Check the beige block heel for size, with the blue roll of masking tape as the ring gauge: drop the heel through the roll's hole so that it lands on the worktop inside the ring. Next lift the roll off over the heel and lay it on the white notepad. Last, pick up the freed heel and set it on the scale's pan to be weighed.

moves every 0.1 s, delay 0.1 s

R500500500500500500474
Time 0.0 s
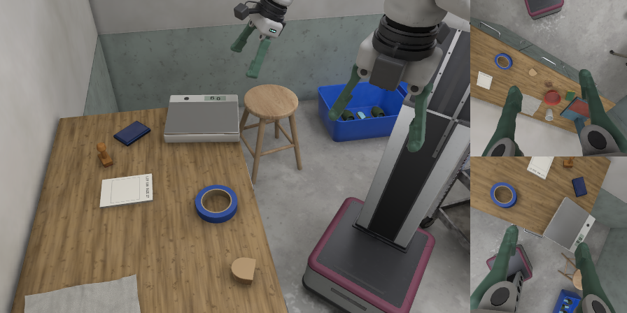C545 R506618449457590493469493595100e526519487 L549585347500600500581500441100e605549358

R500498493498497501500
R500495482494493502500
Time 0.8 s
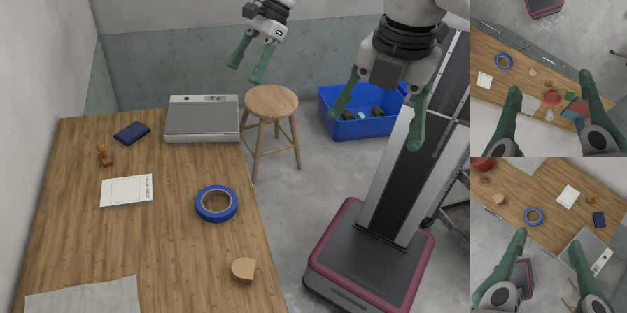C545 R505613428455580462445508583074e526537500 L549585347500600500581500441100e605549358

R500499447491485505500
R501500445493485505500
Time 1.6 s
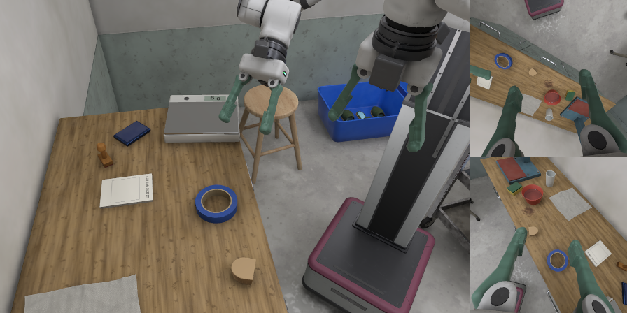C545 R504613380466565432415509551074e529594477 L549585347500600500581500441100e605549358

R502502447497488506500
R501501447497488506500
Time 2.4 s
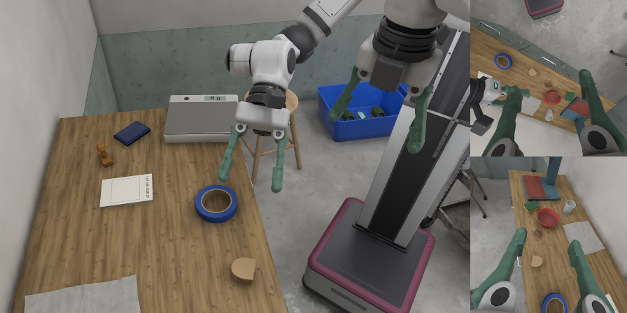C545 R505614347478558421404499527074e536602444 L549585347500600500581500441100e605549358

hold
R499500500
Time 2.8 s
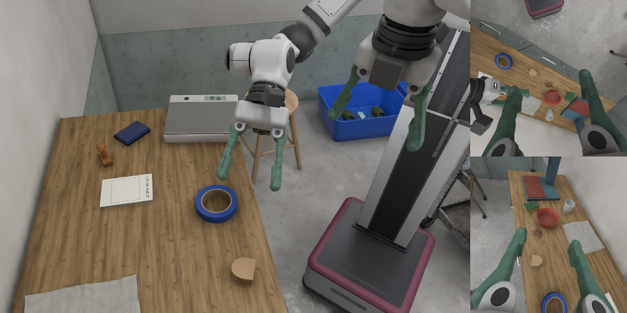C545 R505614347477557421404500527074e536602444 L549585347500600500581500441100e605549358

R500508500e500508500 L501508500e500509500
R500513500e500513500 L500513501e500513500
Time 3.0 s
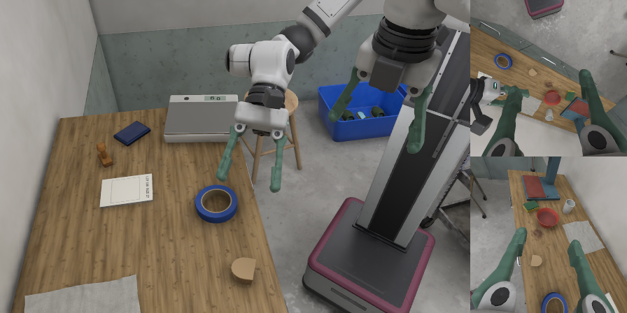C545 R505615347477557421404500527074e535603444 L549586347500600500581500441100e605549358

R500517500e500518500 L500517501e500517500
R500522500e500521501 L500522500e500522500
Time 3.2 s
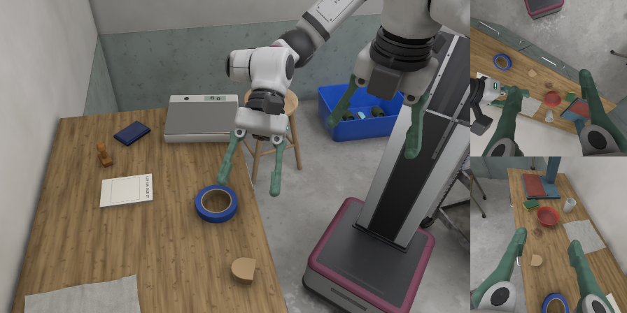C545 R505618347477557421404500527074e536605444 L549590347500600500581500441100e605552358

R500526500e502523501 L500526499e500525500
R500525500e502522501 L500524500e500524500
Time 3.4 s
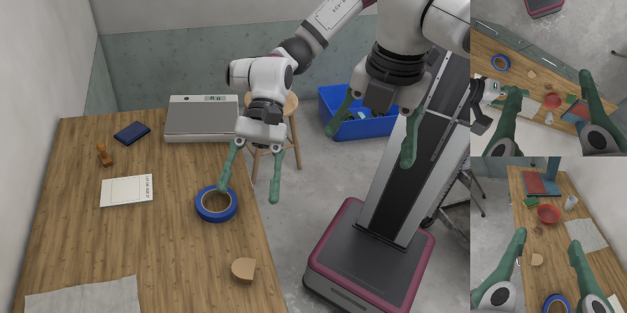C545 R505623347477557421404500527074e536610444 L549595347500600500581500441100e605557358

R500521500e501520500 L500521500e500521500
R501519500e500519500 L500519500e500520500
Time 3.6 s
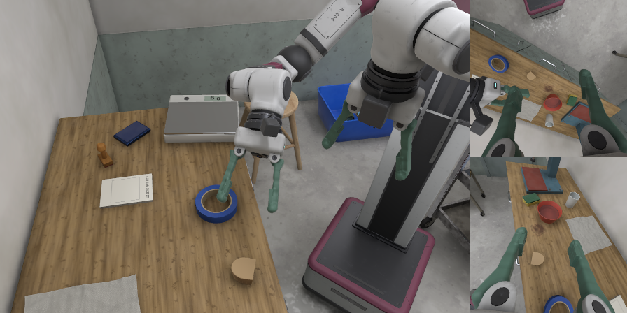C545 R505629347477558421404500527074e536615444 L549600347500600500581500441100e605563358

R501518500e500519500 L501518501e500519500
R500517500e499519500 L501517500e500519500
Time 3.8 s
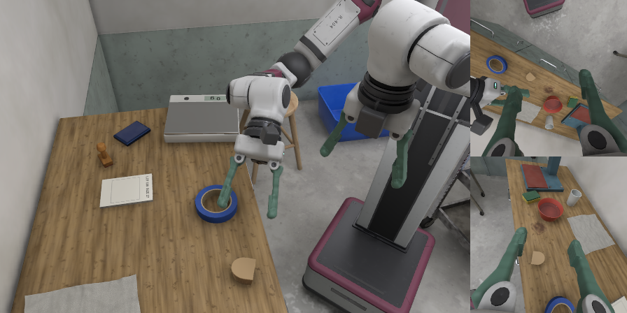C545 R505633347477558421404500527074e536619444 L549605347500600500581500441100e605567358

R500518500e499520500 L500519500e500519500
R500521500e500521500 L500521500e500521500
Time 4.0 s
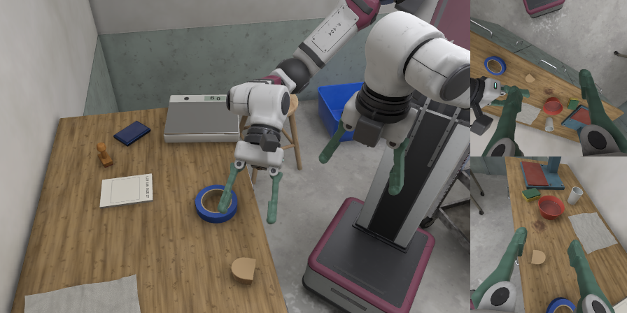C545 R505637347477557421404500527074e536624444 L549609347500600500581500441100e605571358

R500522500e500521500 L500521500e500521500
R500522500e500521500 L500521500e500521500
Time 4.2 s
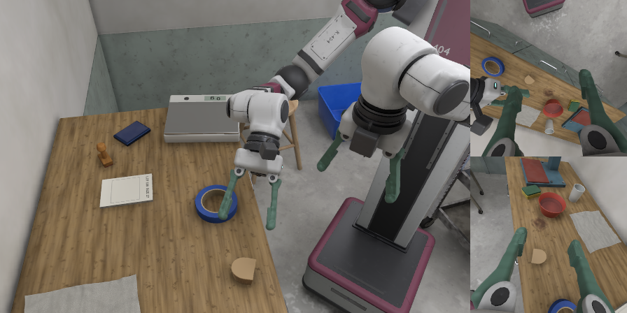C545 R505642347477557421404500527074e536628444 L549614347500600500581500441100e605576358

R500519500e500520500 L500520500e500520500
R500519500e500520500 L500519500e500520500
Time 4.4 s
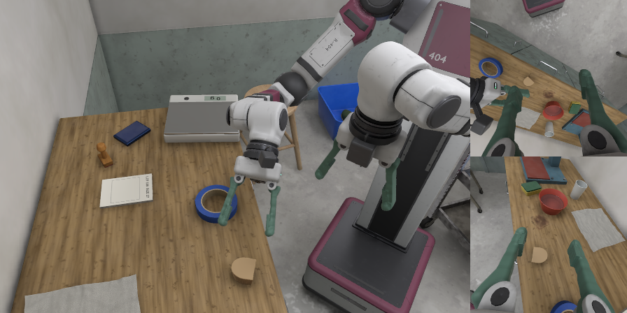C545 R505647347477558421404500527074e536633444 L549618347500600500581500441100e605581358

R500519500e500520500 L501520500e500520500
R500519501e500520500 L501519500e500520500
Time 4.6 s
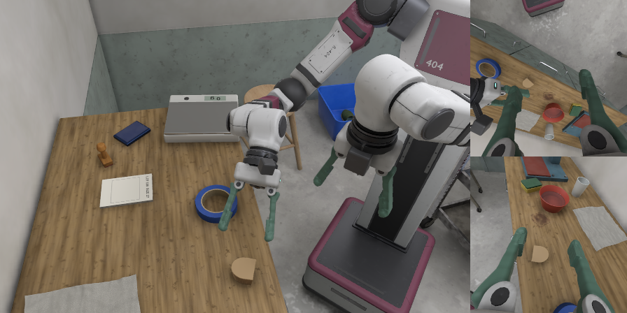C545 R505651347477557421404500527074e536637444 L549623347500600500581500441100e605585358

R500520500e500520500 L500520500e500520500
R501521500e500520500 L500520500e500520500
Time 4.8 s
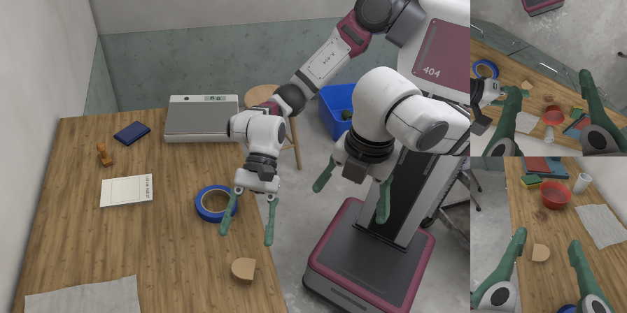C545 R505656347477557421404500527074e536642444 L549627347500600500581500441100e605590358

R501519500e500520500 L500519501e500520500
R500519500e499520500 L500519501e500520500
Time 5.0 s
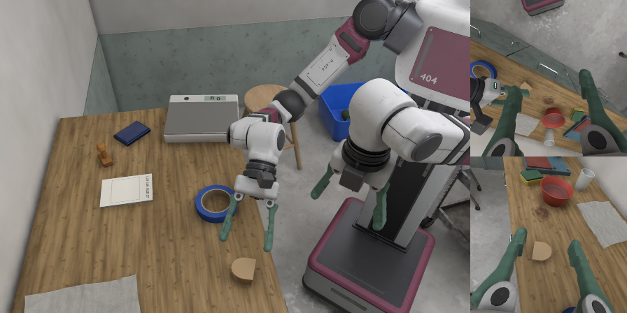C545 R505660347477557421404500527074e536646444 L549632347500600500581500441100e605594358

R500518500e499520500 L500519500e500519500
R500516500e498519500 L500516500e500517500
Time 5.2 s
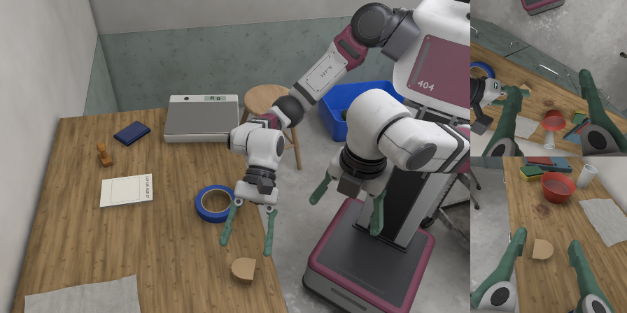C545 R505665347477557421404500527074e536651444 L549636347500600500581500441100e605598358

R500512500e498515500 L500511500e500512500
R500506501e499508500 L501507500
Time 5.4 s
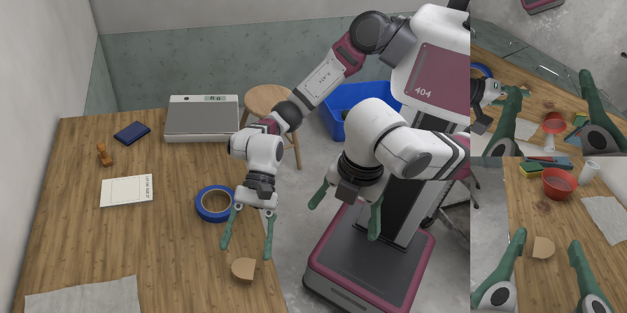C545 R505668347477557421404500527074e536655444 L549639347500600500581500441100e605602358

L501502500
R501500500
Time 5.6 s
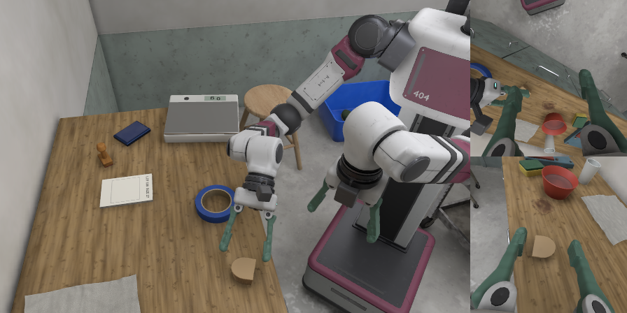C545 R505669347477557421404500527074e535657444 L549640347500600500581500441100e605604358

hold
hold
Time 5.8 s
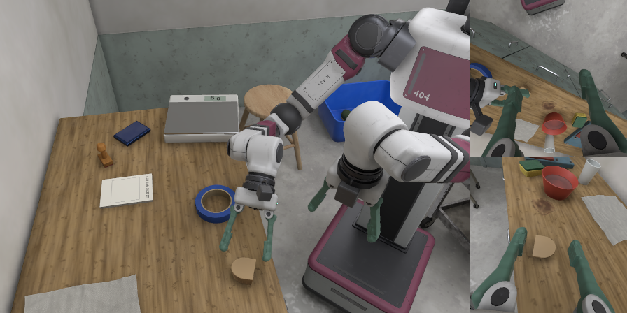C545 R505668347477557421404500527074e535657444 L549640347500600500581500441100e605604358

hold
hold
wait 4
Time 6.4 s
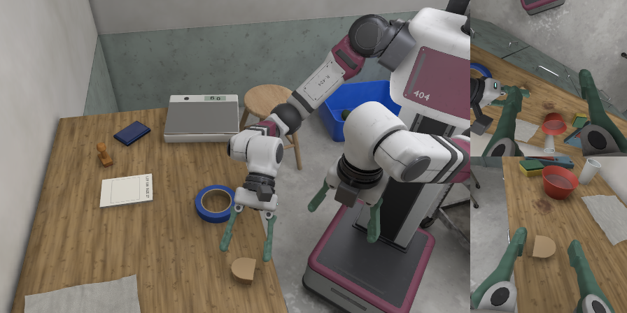C545 R505669347477557421404500527074e535657444 L549640347500600500581500441100e605604358

R499507497500500500492
R498514495
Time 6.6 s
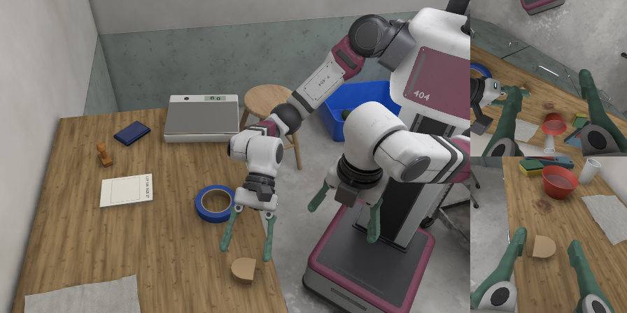C545 R505669347477557421404500527074e535657444 L549640347500600500581500441100e605604358

R498518494
R499520495500500499500
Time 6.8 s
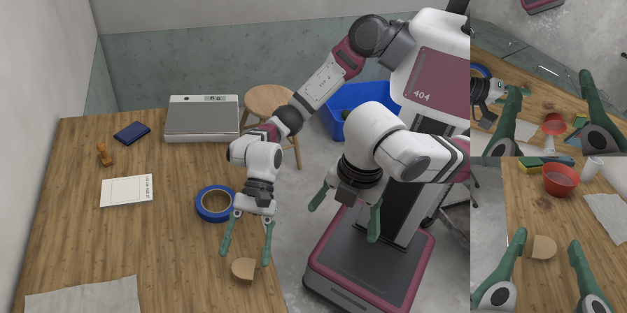C545 R504673346477558421404500527070e536658443 L549640347500600500581500441100e605604358

R499517497500500499473
R500511500
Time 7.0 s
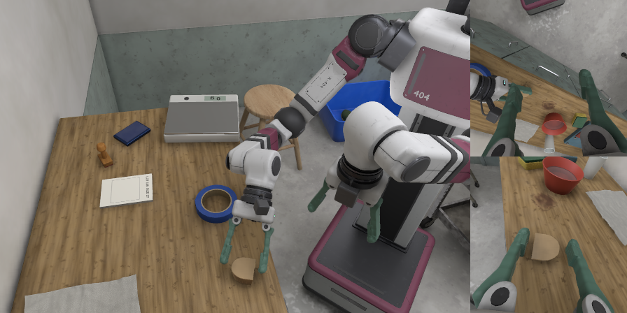C545 R504677345478558421404501527065e538659442 L549640347500600500581500441100e605604358

R501506501
hold
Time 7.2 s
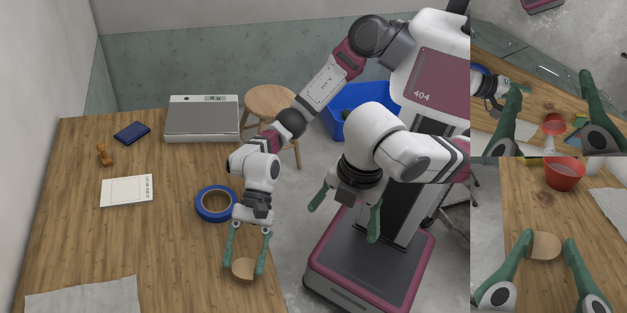C545 R504679345478558421404501527050e539659442 L549640347500600500581500441100e605604358

R500500500
R500500500500500500490
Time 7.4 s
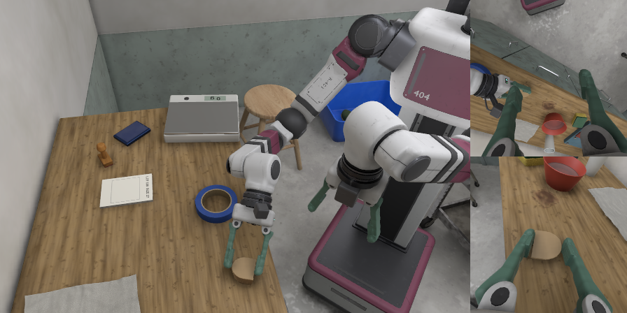C545 R504679345478558421404500527048e539660442 L549640347500600500581500441100e605604358

R500500500500500500490
hold
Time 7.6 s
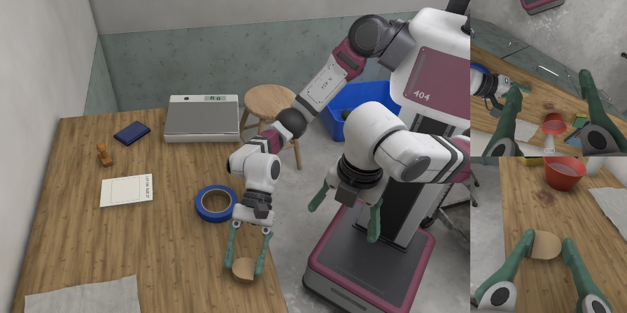C545 R504679345478558421404500527048e539660442 L549640347500600500581500441100e605604358

hold
R499489502500501500500
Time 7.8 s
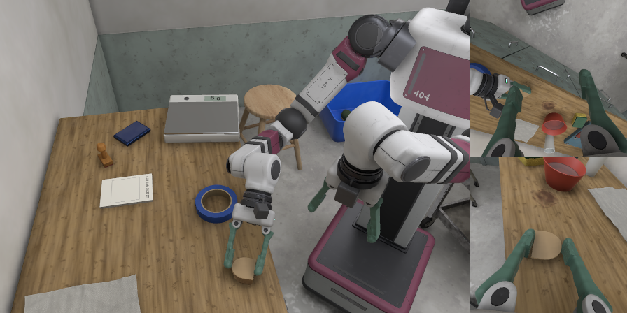C545 R504679345478558421404500527048e539660442 L549640347500600500581500441100e605604358

R496478507500502500500
R491476522500505500500
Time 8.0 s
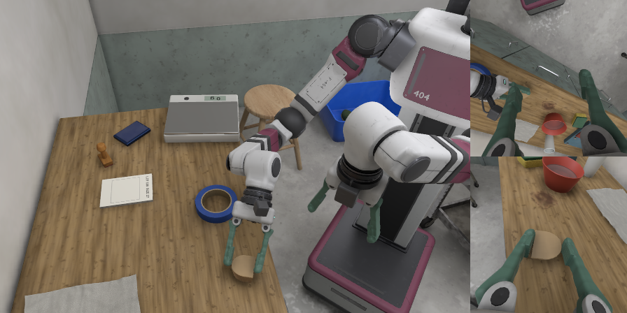C545 R503676346477558421404500528048e538659443 L549640347500600500581500441100e605604358

R485480537500507500500
R482487546500508500500
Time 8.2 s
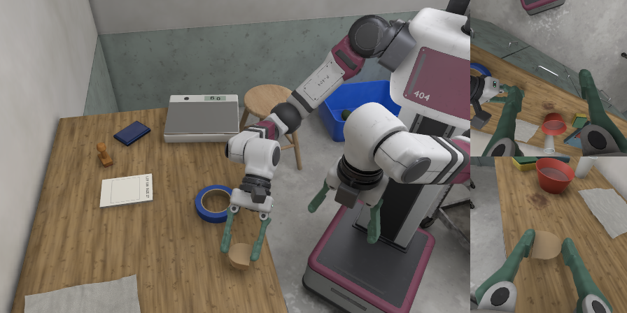C545 R501671352474558423405500533048e536658446 L549640347500600500581500441100e605604358

R481493550500509500500
R480497550500510500500 L500500500
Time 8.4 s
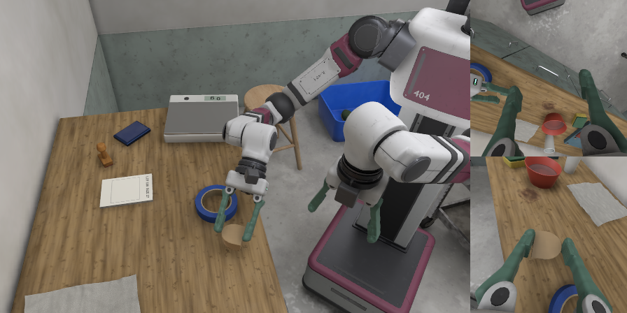C545 R497669362469558425408500538048e532656455 L549640347500600500581500441100e605604358

R480499550500510500500
R481500549500509500500
